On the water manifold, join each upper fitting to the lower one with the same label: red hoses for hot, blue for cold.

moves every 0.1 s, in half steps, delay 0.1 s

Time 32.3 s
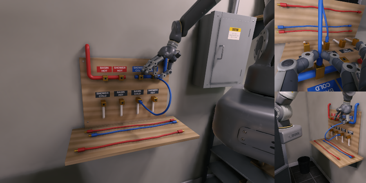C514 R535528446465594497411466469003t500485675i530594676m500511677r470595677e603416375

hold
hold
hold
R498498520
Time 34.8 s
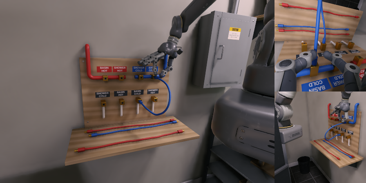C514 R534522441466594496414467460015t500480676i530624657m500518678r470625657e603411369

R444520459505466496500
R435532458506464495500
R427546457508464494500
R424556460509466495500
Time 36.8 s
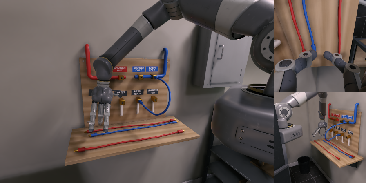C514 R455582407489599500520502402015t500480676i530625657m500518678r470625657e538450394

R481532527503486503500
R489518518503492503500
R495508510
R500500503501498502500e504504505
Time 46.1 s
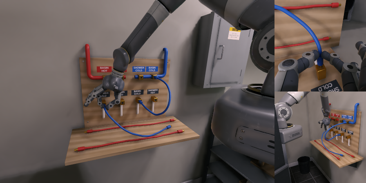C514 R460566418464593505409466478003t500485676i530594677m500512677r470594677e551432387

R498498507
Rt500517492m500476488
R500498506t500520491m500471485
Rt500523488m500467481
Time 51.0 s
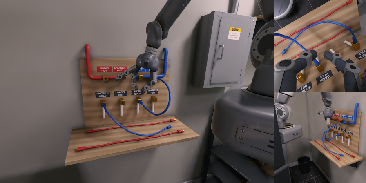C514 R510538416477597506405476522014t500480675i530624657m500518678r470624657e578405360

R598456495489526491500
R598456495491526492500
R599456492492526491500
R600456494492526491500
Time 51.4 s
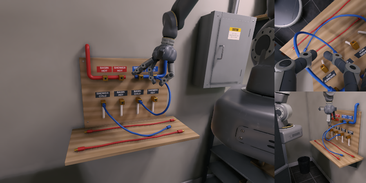C514 R531529414483599504411483541014t500480675i530624657m500518678r470624657e582399345

R598458495491526492500
R597460496491526492500
R589474500491522492500
R579492506492520491500
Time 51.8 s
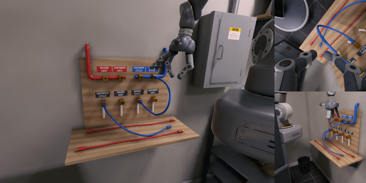C514 R553519413489599501420490559014t500480675i530624657m500518678r470624657e582397332

R564516517494518492500
R549540524495514494500
R535566528495510494500
R521586534496506495500e536524595
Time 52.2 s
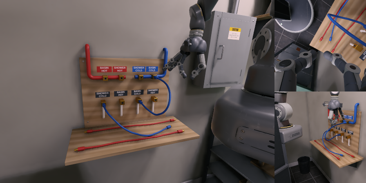C514 R568522415493600498428497570014t500480675i530624657m500518678r470624657e585397337

R514598538497504497500e536534604
R514600541499506498500
R512600539499506498500
R510600539500504497500
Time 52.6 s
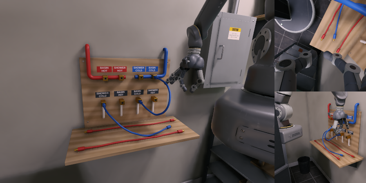C514 R572543423495600494432501573014t500480675i530624657m500518678r470624657e592404359

R504600539500504497500
R496596535500504497500
R482590531499504498500
R464584525500504500500
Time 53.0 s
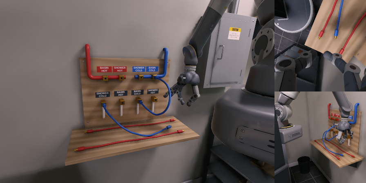C514 R573565431497600492435504576014t500480675i530624657m500518678r470624657e593417379

R447576521500504500500
R436568515
R435556510500502500500
R444544505
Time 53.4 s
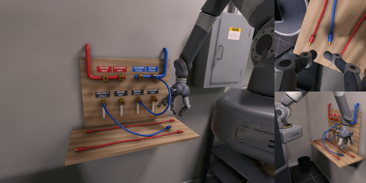C514 R563582436497599490437505577014t500480675i530624657m500518678r470624657e587430393

R460530505501502502500
R473520502
R484510500
hold
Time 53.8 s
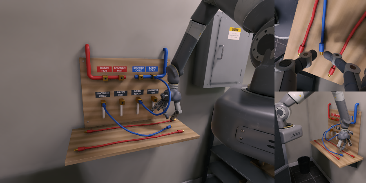C514 R553589437496599490438506578014t500480675i530624657m500518678r470624657e581436398

hold
R499508498
R495518494
R491532489500498500500
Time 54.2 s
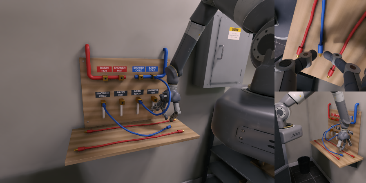C514 R553590437496599490438505578014t500480675i530624657m500518678r470624657e580437399

R490542488
R489544491
R494538492
R496524495
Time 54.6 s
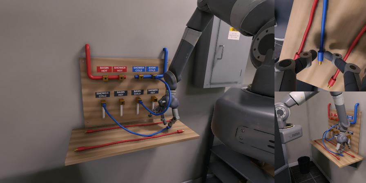C514 R550599435496599490437505578014t500480675i530624657m500518678r470624657e577442402

R499514498t500503500m500497500
R499510498t500504500m500496500
R499512498m500496500
Rt500504500m500496500
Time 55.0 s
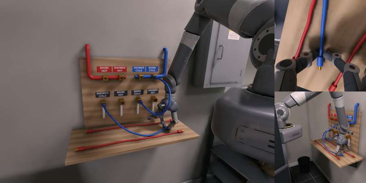C514 R550603434496599490437505578010t500482675i530624657m500516678r470624657e576445404

Rt500499500m500497501
Rm500500501
Rt500511496i500497503m500485494r500497503
Rt500523490i500493506m500469483r500493506
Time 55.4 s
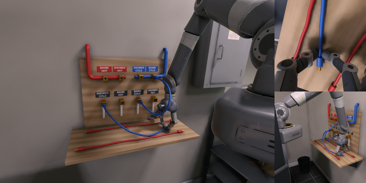C514 R549603434496600491437505578007t500482676i530624657m500513678r470624657e576446404

R503504497t500531483m500458472
Ri500492506r500492506
Rt500529484i500492506r500492506
Ri500492506r500492506
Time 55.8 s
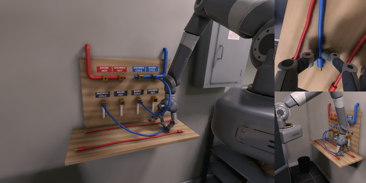C514 R550603434496600491437505578003t500485675i530617663m500512677r470617663e576446404

Ri500492505r500492505
Ri500492505r500492505
R503502497i500492505r500492505
R503498497i500492504r500492505
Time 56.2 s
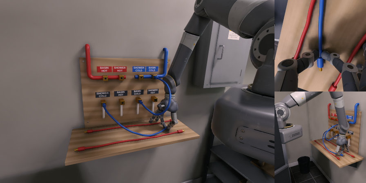C514 R550603434496600491437505578003t500485675i530607670m500512677r470607670e576446404

R503490497500498500500r500494503
R502480496t500527485i500495503m500460475
R501474492500494503500t500522489i500493503m500467482r500496502
R503472485500488506500t500517492i500492504m500475487r500493503
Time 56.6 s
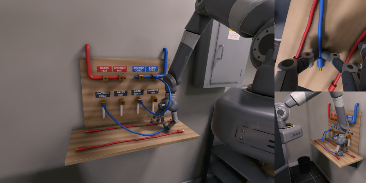C514 R550601434496600491437505577003t500485675i530599674m500512677r470599675e576444403

R506474476502482509500t500515494i500495502m500478490r500495502
R510476468502478512500t500518492i500497501m500473487
R509484461503474516500t500521490i500500499m500469483r500499500
R511490457504470517500t500524488i500501499m500465480
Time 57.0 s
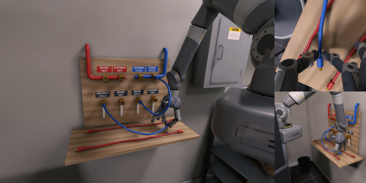C514 R551595428491599491427500568003t500485675i530592678m500512677r470593677e584438399

R511494454503468519500t500527486i500502499m500461476r500501499
R511494454501468517500t500530483m500458472
R512494453501468517500
R512494453503468519500i500501500
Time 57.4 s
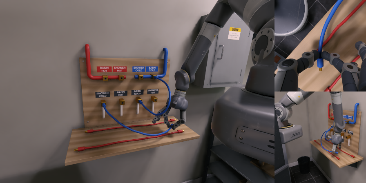C514 R553593419480598491414487549003t500485675i530593677m500512677r470593677e598437397

R511494454503468519500t500529484
R511494454503468519500
R511494454503468519500
R511494454503468519500e586528477
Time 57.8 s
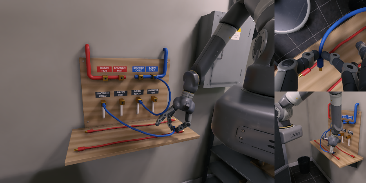C514 R555592408470595487407474526003t500485675i530595676m500512677r470594676e615439394

R512494456503468519500e581532475
R512496456503468519500e576532475
R511496454504468517500e569534473
R509492455503468516500
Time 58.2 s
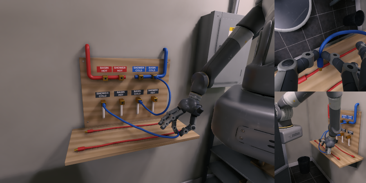C514 R557591398461590481408461502003t500485675i530594677m500512677r470594676e632445388

R506484458503470516500
R502476462502472514500
R494460468499478511500t500527485m500460475
R486444475498484507500t500522489i500496501m500467481r500497502
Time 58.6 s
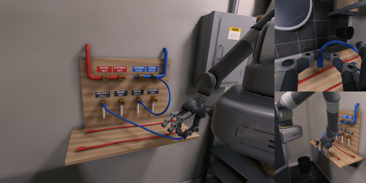C514 R559587389456586474416450480003t500485675i530594677m500512677r470594676e644450382

R479426481497488503500t500517492i500495502m500474487r500495502
R473412484496490501500t500518492i500497501m500473486r500497501
R468402488494494500500t500521490i500501500m500469483r500501500
R465398490493496501500t500524488i500503499m500465480r500503499
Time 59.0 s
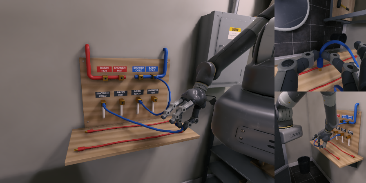C514 R554571384456584469419448472003t500485675i530590678m500512677r470590678e645441374

R465398493494496500500t500527486m500461476r500503499
R465400496494496500500t500530484i500502499m500457472
R461412507496498498500
R459424519
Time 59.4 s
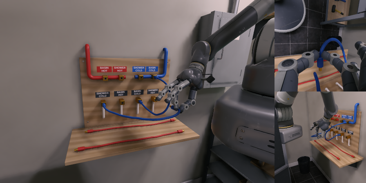C514 R547549382458584465420448471003t500486675i530593677m500512677r470593677e640429365

R456438538500502497500
R455452552502506496500
R452466567505508493500
R451478578506508492500
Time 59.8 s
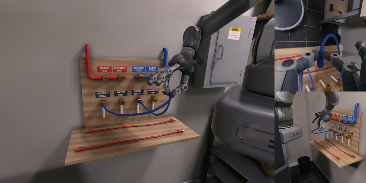C514 R538535390460585466417451472003t500486675i530594677m500512677r470593677e633423365

R451484584506508492500
R450484587509508492500e448504544
R452484585509510492500
R454486581509510492500
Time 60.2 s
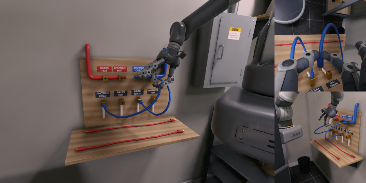C514 R527531408464589473413458475003t500486675i530594677m500512677r470593677e621422374

R457486576509508492500
R462488569508506494500
R471492556506504495500
R481494542505504496500t500527485m500460475
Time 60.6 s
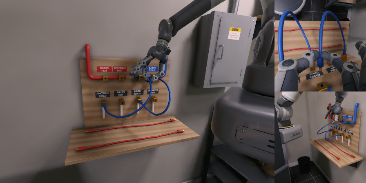C514 R518528425468593479409464479003t500486675i530594677m500512677r470593677e609423382

R488496526t500528485m500459474
R493498514t500524488i500498501m500465480r500499500
R498500507t500518492i500495502m500472486r500495502
Rt500513494m500480490r500496501
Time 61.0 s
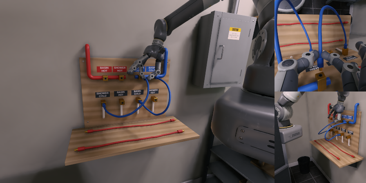C514 R515527432470594481408466480003t500486675i530594677m500512677r470593677e605425385

R500500500501500502500i500499500r500499500
Rt500514494i500502499r500503499
Ri500504499
Ri500503499r500503499
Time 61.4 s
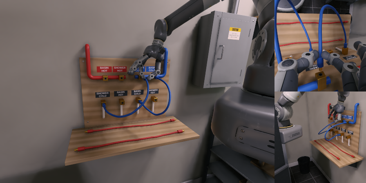C514 R515528432469593482408466479003t500485675i530591678m500513677r470591678e606425385

R498498504
R499498511
R499498514
R499498514503500500500r500501500
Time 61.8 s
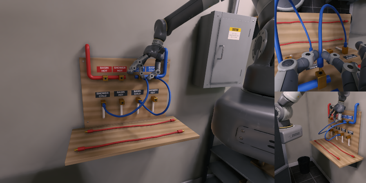C514 R515527434469593482408466479003t500485675i530594677m500513677r470593677e605425386

R496500511
R495504510
R495508510
R496506508
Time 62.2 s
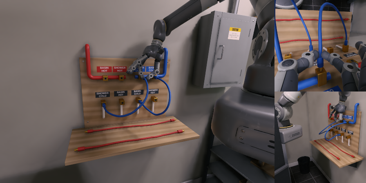C514 R514528436469594483408466479003t500485675i530594677m500513677r470595677e604426387

R495502507
R496498508
Rt500515493i500501499m500477489
Rt500518492m500473486
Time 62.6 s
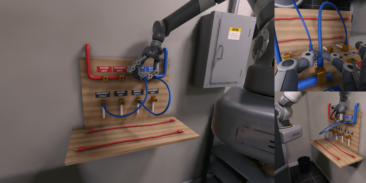C514 R513528437469594483408466479003t500485675i530594677m500513677r470595677e603428388

R500498506t500521490m500468483
Rt500524487m500464479
Rt500528485m500459474
R498498513t500530483m500457472
R496496520
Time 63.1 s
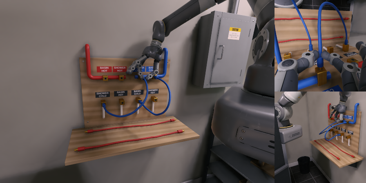C514 R513528437469594483408466479003t500485675i530595676m500512677r470595677e603428388

R495498525
R495500525
R496498532
R494500536
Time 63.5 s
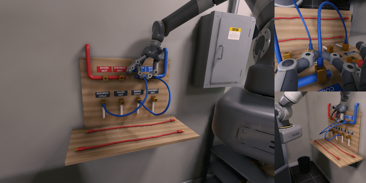C514 R513528439469593482408466479003t500485675i530595676m500512677r470595677e602429390

R495502531
hold
hold
R498498520
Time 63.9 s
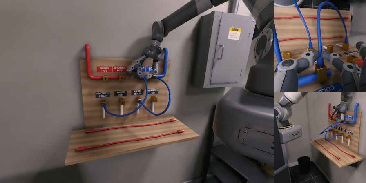C514 R513528440470593481408466479003t500485675i530595676m500512677r470595677e601430391

R500498513
R501498504
R502498496
R503498495
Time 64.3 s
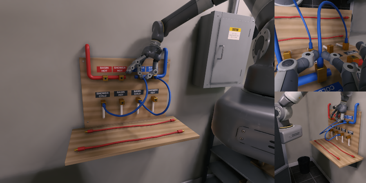C514 R513528440469594482408466479003t500485675i530595676m500512677r470595677e602429390

R502498493
hold
hold
Rt500529484m500458473
